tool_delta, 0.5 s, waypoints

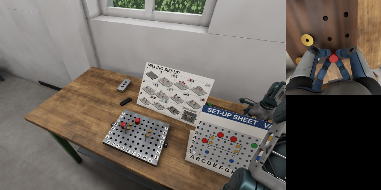R 625 643 452, 5 100 6, 99 -6 12, 25, tips 0 -22 157, 22 0 157, 0 22 157, -22 0 157. Base. Head 24 43. Camera 1553, 0 68 73, 100 0 0

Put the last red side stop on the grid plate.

R500514500500500499484t500514493i480500490m500480490r522500489 B500500500 E500500
